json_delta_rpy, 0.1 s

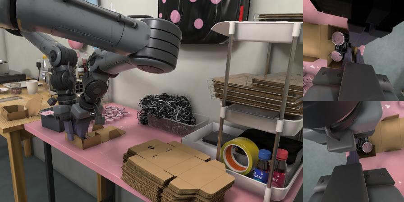R 391 -34 60, 1 42 -91, 100 -3 0, 0. L 391 14 32, 2 -19 -98, -100 2 -2, 15. Base. Camera -92 -762 415, 74 62 -27, 65 -76 3

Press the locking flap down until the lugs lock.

{"right": {"position": {"x": 1.0, "y": 0.1, "z": -2.0}}}
